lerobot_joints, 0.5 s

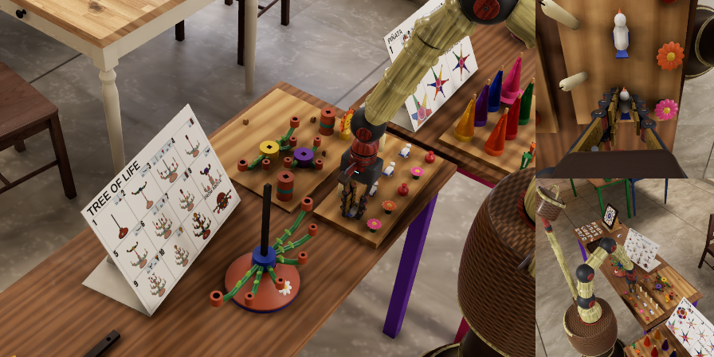R joints -25 14 46 99 1 21 104, 446 195 46, -1 0 -100, -98 -17 0, 19. Torso joints 272. Base. Camera -284 1311 1387, 49 -53 -69, -71 -71 4
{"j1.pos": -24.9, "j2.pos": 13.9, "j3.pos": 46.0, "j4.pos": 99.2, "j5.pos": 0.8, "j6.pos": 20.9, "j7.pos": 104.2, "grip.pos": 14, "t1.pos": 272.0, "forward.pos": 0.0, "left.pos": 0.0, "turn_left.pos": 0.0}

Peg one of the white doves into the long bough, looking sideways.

{"j1.pos": -25.5, "j2.pos": 7.2, "j3.pos": 42.3, "j4.pos": 102.5, "j5.pos": 0.5, "j6.pos": 27.7, "j7.pos": 105.1, "grip.pos": 8, "t1.pos": 272.0, "forward.pos": 0.1, "left.pos": 0.0, "turn_left.pos": 0.0}
